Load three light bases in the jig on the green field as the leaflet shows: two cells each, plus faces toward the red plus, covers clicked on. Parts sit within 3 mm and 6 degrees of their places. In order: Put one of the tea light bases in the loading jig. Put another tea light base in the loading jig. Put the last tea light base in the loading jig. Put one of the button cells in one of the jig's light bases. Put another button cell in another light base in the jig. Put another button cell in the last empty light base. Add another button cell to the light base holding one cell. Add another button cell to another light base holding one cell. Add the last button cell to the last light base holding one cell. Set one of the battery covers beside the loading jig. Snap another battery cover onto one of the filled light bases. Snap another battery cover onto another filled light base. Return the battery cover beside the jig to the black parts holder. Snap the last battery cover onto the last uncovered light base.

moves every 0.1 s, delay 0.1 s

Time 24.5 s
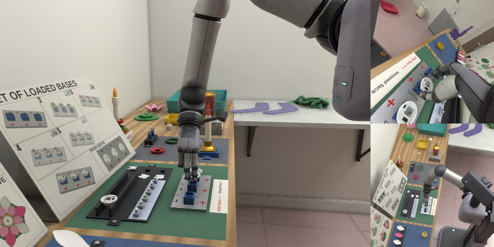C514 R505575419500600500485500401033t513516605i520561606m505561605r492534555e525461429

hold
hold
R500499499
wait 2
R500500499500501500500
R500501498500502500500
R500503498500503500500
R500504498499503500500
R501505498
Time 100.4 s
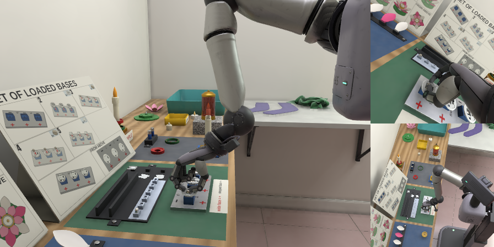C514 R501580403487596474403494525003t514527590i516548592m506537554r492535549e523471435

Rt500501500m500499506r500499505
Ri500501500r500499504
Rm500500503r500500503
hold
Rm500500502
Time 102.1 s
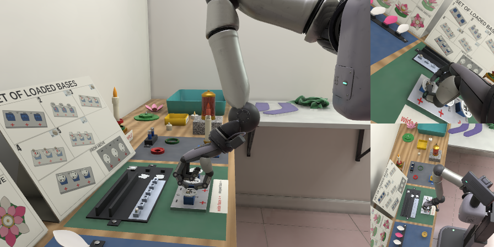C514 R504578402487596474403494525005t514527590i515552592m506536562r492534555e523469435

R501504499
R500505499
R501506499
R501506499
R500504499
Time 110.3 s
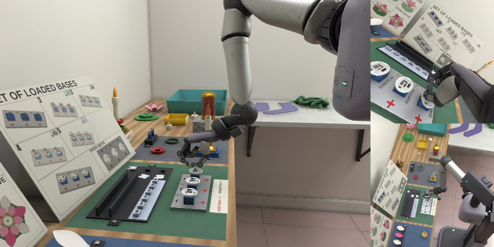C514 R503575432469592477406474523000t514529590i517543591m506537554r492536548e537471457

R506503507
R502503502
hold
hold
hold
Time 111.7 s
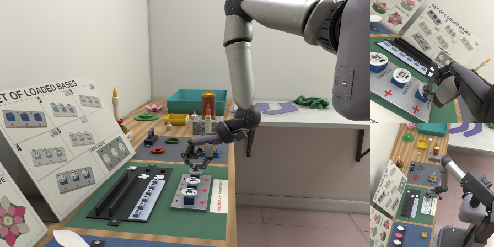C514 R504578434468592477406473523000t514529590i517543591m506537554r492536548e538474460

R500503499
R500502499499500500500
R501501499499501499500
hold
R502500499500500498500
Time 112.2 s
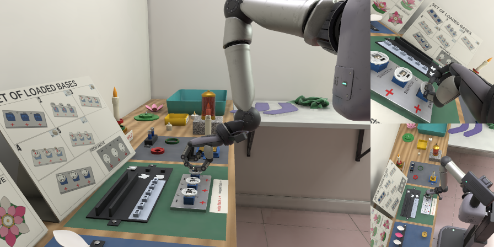C514 R504579433468592477406474523000t514529590i517543591m506537554r492536548e537475460

hold
hold
R501499499500500499500
R501499499500500498500
R501500499500500496500
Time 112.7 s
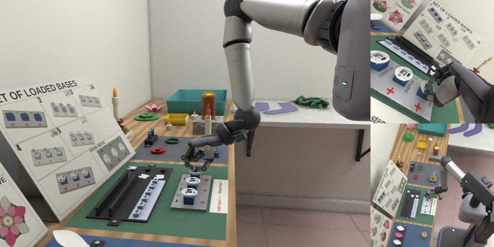C514 R505579433470592477406475523000t514529590i517543591m506537554r492536548e537475460

R500500499499500495500
R499500499499500493500
R499500499499500493500
R499500499499500493500
R500500499499500494500i500497498
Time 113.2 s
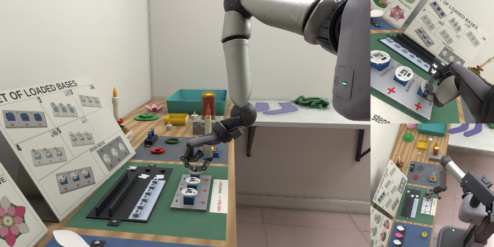C514 R505580433478594475404484523000t514529590i517543591m506537554r492536548e537472458

Rt500501500i500499500
Rt500499500i500501500
Rt500498500i500502500
Rt500496500i500503500
Rt500495501i500504500
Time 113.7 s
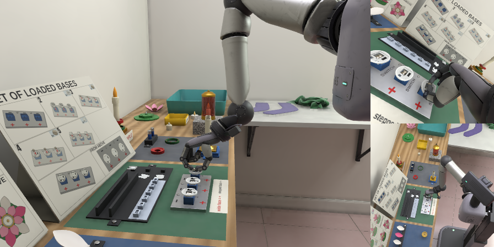C514 R505580433482595475404488523001t514528590i516545592m506537554r492536548e537470457

Rt500498500i499506500m500500502r500499502
Rt500501500m500499504r500499503
hold
hold
Ri500501500r500500501
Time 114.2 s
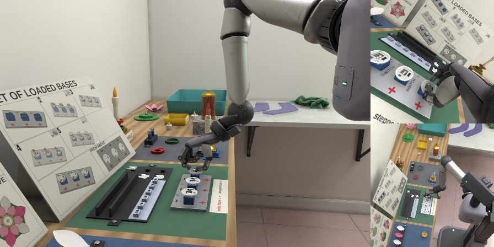C514 R505580433482595475404488523005t514526590i515551592m506536558r492535551e537470457

R500499499t500501500m500500501r500499502
R500497499m500500502
R500495499
R501493499m500500502r500500502
R504494498m500500502r500500502
R507496497r500500502
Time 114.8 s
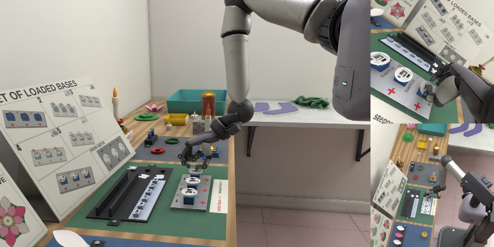C514 R505578433482595475404488523004t514527590i515552592m506536560r492534554e537469457

R509498497m500500502
R509499497r500500501
R507501497
R504502498
R502504499
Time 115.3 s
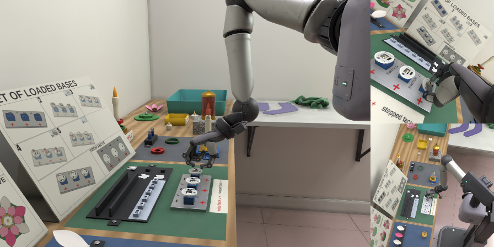C514 R508578432482595475404488523004t514527590i515552592m506536562r492534555e538468457

R500504499
R500505499
R500505499
R501505499
R500504499
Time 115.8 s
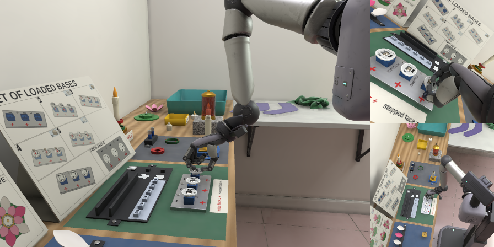C514 R508580432482595475404488523004t514527590i515552591m506536562r492534555e537470458

hold
Rt500499501i499500500
Rt500499502
hold
Rt500498502
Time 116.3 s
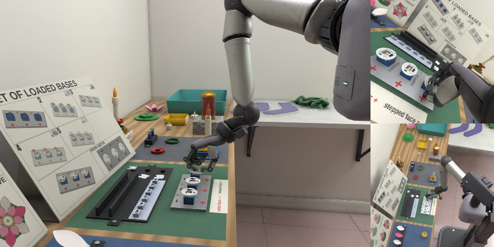C514 R508580432482595475404488523003t515528589i515551591m506536562r492534555e537471458

Ri499501501
Rt500498502
Rt500498503
R500500499t500497503
R500497499t500492503i499506501
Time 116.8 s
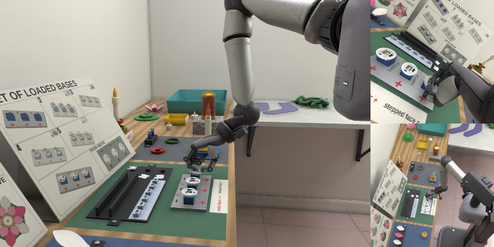C514 R508580432482595475404488523003t515528590i515552591m506536562r492534555e537471458

R499492500501501500500t499488503i498510500
R497488500501503502500t499487502i498511500
R490486502503510504500t499494500i499506500
R482487505504519506500t500500498i500500499
R468490510505532506500t500503498i500497500
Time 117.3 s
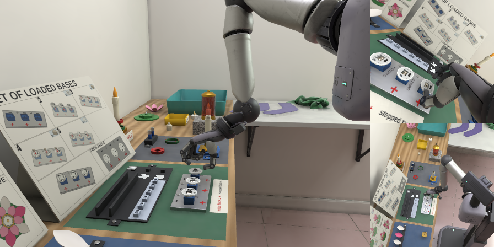C514 R506576433478595478406485529021t514516592i513562592m506536562r492534555e538468457

R457493515505543504500
R448496519503551501500t500502499e478506476
R444497520500555497500e478506473
R441499521496557492500e479508473
R441499520492557488500e479513473
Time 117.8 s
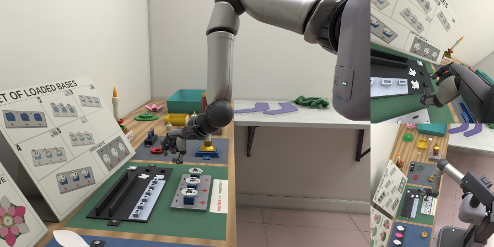C514 R486574442469595501443480580016t514519590i514559592m506536563r492534555e530470449

R444501517490552485500e481523478
R450502514489546484500
R461507511490537484500
R472510508491527486500
R484513505494517490500
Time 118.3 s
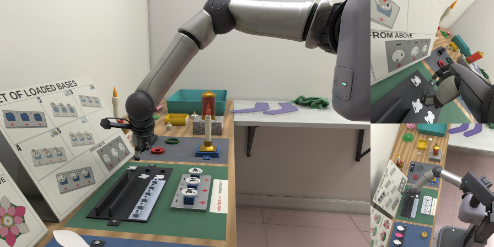C514 R465576449493600504505497600016t514519590i514559592m506536563r492534555e522481439

R492512502
R498510501
R500507500
hold
hold
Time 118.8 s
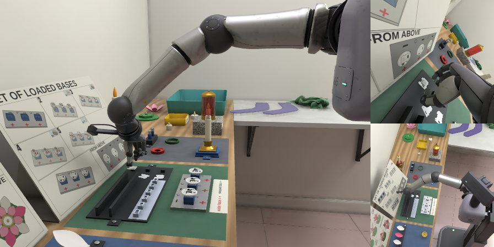C514 R463581450500600500516500599016t514519590i514559592m506536563r492534555e520492435

R500500499500500500500
hold
R501499499
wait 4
R500500500
hold
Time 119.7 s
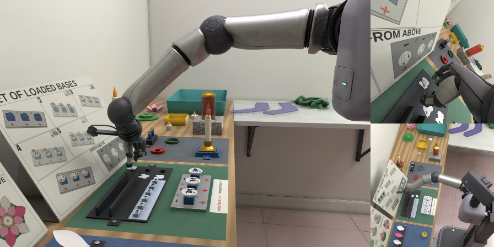C514 R463581450500600500516500599016t514519590i514559592m506536563r492534555e519493435

R499501501500499500500
R498502501
R498503501
R498503501501499500500
R499503501
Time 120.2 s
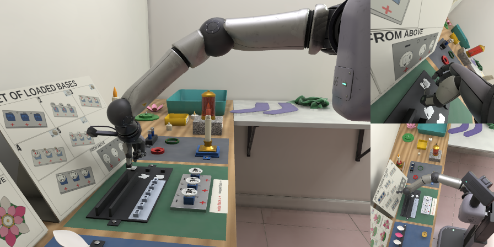C514 R462582451500600500515500599016t514519590i514559592m506536563r492534555e519494435

R500503500
R501504500
R501505499
R501504499
R500503499
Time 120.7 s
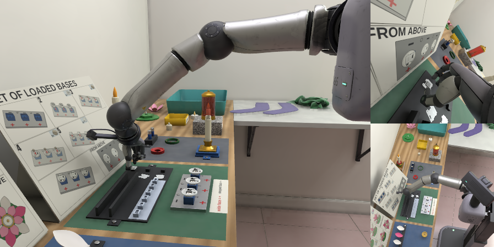C514 R461584451500600500515499599016t514519590i514559592m506536563r492534555e519496434

hold
hold
hold
R501499499t501503500i501495499
hold
hold
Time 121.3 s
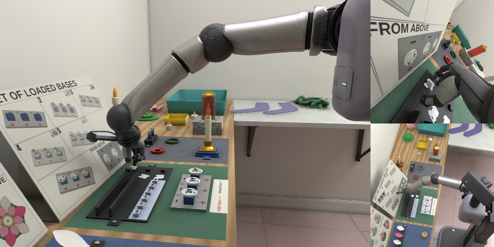C514 R461585451500600500514500599015t514520590i514559592m506536563r492534555e519497433

Rt500503500i500498500
hold
Rt499500500i500499500m500500499
Rt500502499i501496499m500500498r500500498
Rt500499500i500499500m500501500r499500500
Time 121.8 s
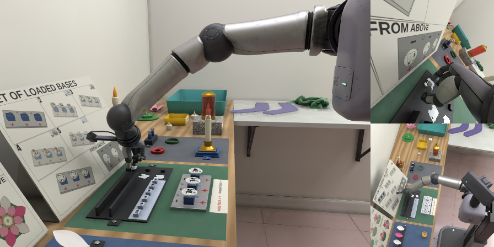C514 R461585451500600500514500599009t515524590i515554591m506536562r492534555e519497433

Rt500502499i500497499m500500499r500500499
Rt500504499m500500497r500500498
Ri500496499m500500497
Rm500500497r500500498
Rm500500497r500500498
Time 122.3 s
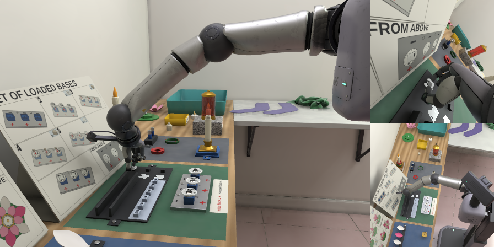C514 R461585451500600500514500599009t514524590i515553591m506536559r492534553e519497433

Rt500503499i500497499r500500498
Rt500502499i500498499r500501498
R501498499t500501499m500500501r500501500
R501495499i500499499m500500502
R501490499501500503500m500500503r500500502
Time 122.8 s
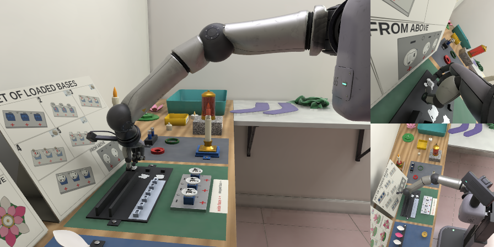C514 R461585451500600500514500599009t514524590i515553592m506536557r492535551e519497434

R501483499502499506500r500499502
R503480498504496511500m500500502
R507479497507491516500i500497499m500500501
R511483495509483519500t500502500m500500499r500500499
R515487493510475517500
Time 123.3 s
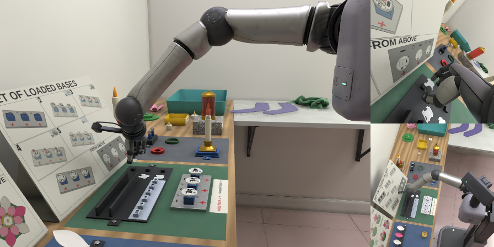C514 R462579451486599506509496600009t514524590i515554592m506536560r492534553e520488437

R519492491512466512500m500500498
R521494490515458507500t500502499
R524496488518450502500t500501499i500498499
R526496487519444498500i500499500m500500501
R527497486520440495500r500500501
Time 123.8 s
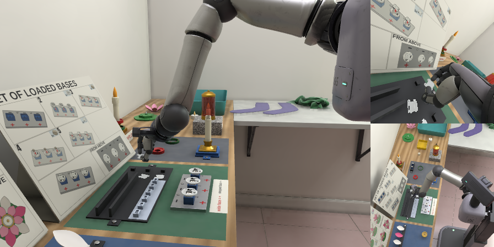C514 R469575448467594511456474586009t514524591i515553591m506536558r492534552e523474437

R528497486520438492500m500500502e510486512
R527497486519438490500r500500502
R527497486517438488500m500500502
R525498487515440487500
R524498487514442487500t500499500
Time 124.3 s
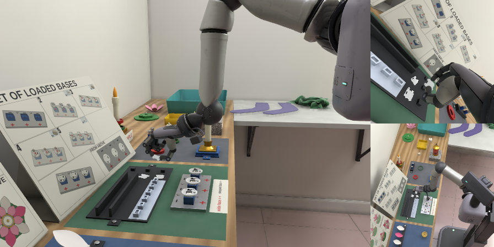C514 R480574442470595508405470511008t514524590i515553592m506536560r492534554e526467440

R522499489512445488500
R521499490510447489500r500500501e512490512
R520499492508449489500t500501500i500501500e507494506
R519499493507451489500e498496493
R517500492506452489500
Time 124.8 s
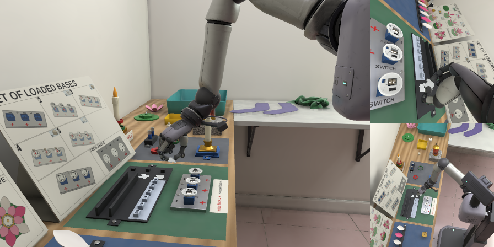C514 R490574438482598504424489436009t514523590i515553592m506536561r492534555e531462445

R516500492504454489500t500501500m500500502r500500501
R515502492502458489500
R514503493500465490500
R511505495500473491500
R507506496500482493500
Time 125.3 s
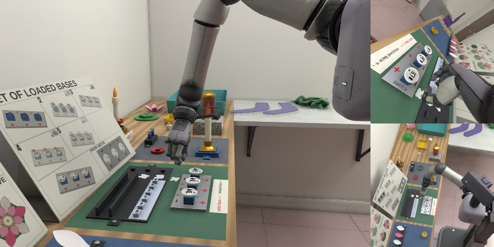C514 R497575435495600501474500404008t514524590i515554592m506536563r492534555e526464436

R504506497500490496500
R502505498
R501503499
hold
hold
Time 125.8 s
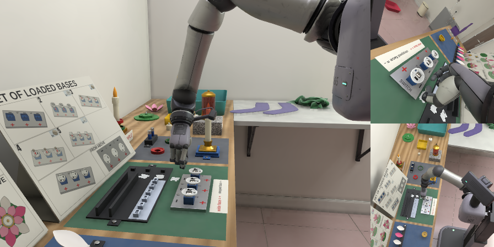C514 R499577435500600501486501401008t514524590i515554592m506536563r492534556e523468433

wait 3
R500497499
R500495499t500497500i500503500
R500492499500502502500
R499489499501506506500
R494489501501516512500
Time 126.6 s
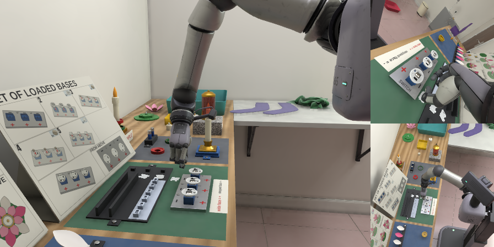C514 R499576434499600501485500401011t514523590i515556592m506536563r492534556e523468432

R489491502501527516500
R484494504499539518500
R480496505496547517500e534496553
R477498506492553514500e528506547
R474499506488558511500e513512527
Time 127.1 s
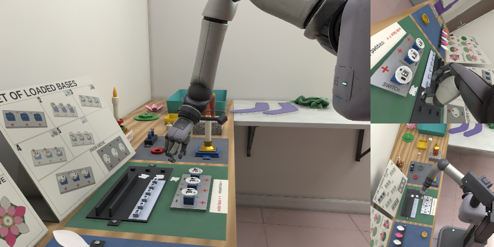C514 R493573436479598504447493415012t514522590i515557592m506536563r492534556e532461445

R471501508485563506500
R468503509484565501500
R468506509484564495500
R469507509486561490500
R474510506488552486500
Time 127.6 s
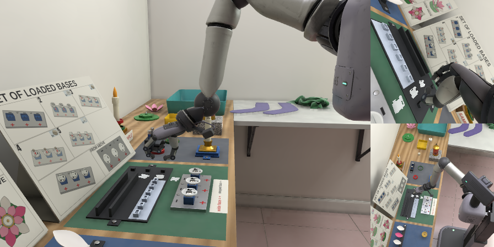C514 R480574439478597506403478490012t514522590i515557592m506536563r492534556e532465448

R479512503491540485500
R485514500494526487500
R491514499497514492500
R496511499
R499508500500502499500
